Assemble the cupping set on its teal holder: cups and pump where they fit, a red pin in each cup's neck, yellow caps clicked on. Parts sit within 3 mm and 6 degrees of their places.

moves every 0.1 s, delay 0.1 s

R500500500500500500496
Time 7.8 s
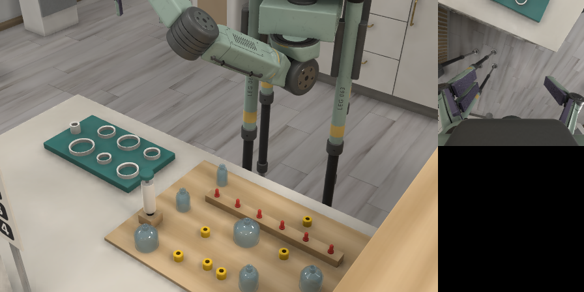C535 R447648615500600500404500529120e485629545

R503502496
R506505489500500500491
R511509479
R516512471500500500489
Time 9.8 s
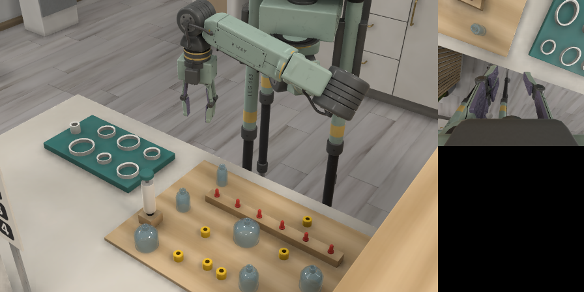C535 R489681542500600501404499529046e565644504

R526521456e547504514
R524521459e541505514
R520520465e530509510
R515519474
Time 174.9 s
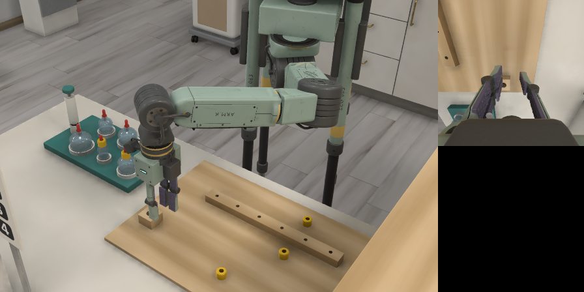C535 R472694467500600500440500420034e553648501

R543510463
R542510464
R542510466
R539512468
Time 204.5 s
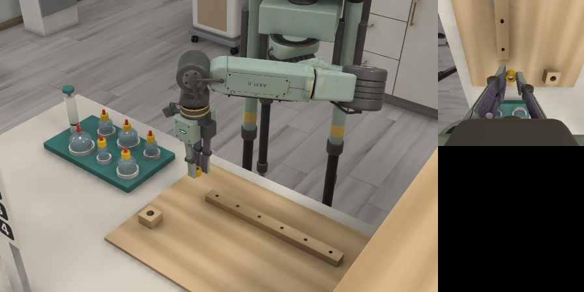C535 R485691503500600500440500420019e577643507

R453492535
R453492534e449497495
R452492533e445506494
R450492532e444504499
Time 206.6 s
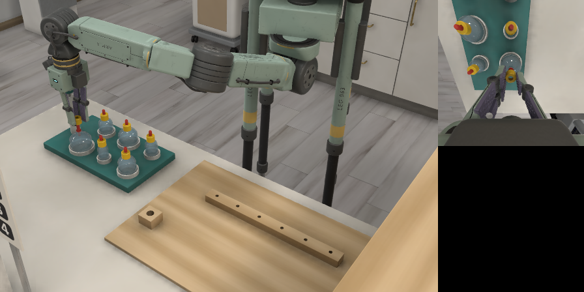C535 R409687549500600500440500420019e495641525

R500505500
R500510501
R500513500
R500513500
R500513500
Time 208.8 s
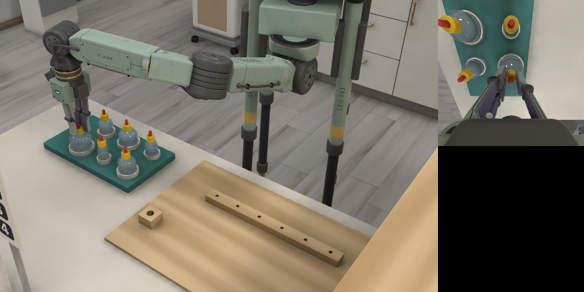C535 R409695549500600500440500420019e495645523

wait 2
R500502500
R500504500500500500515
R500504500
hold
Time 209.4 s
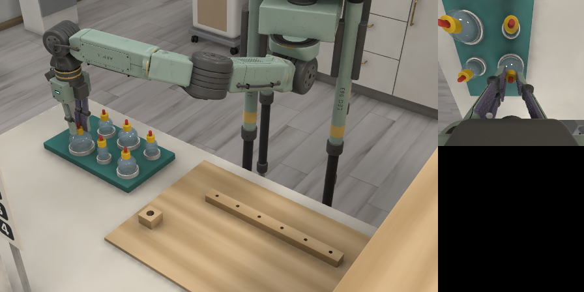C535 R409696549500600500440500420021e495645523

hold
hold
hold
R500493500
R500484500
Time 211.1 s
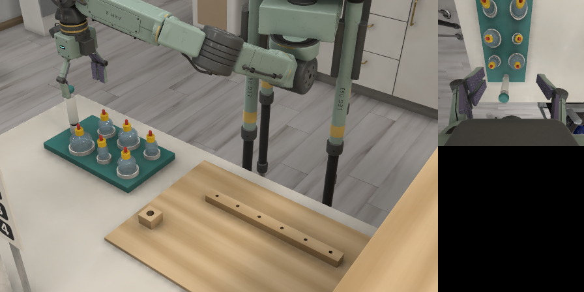C535 R416667551500600500440500420097e500631527

hold
hold
hold
hold
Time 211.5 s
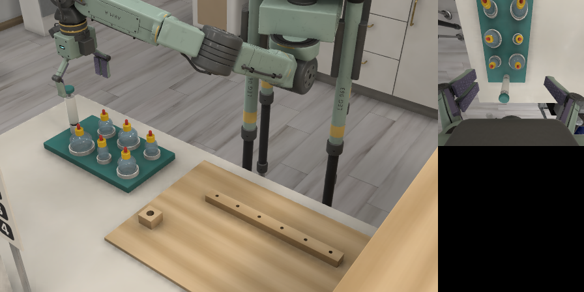C535 R416667551501600500440500420120e499631528

hold
hold
hold
hold
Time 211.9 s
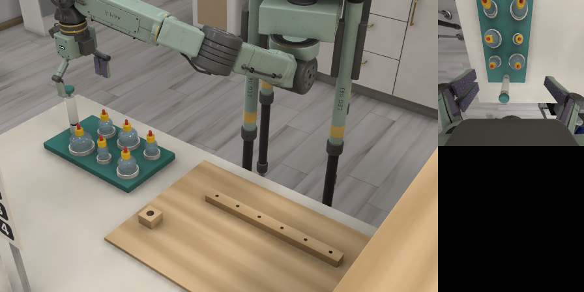C535 R416667551501600500440500420120e499631528

hold
hold
hold
hold
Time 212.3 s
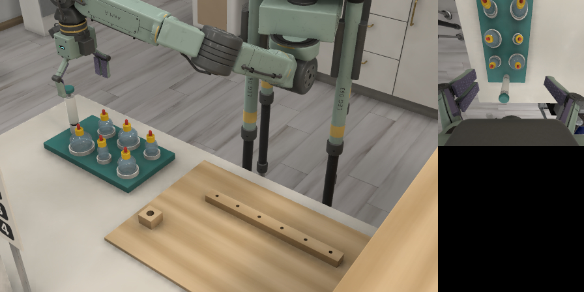C535 R416667551501600500440500420120e499631528

done
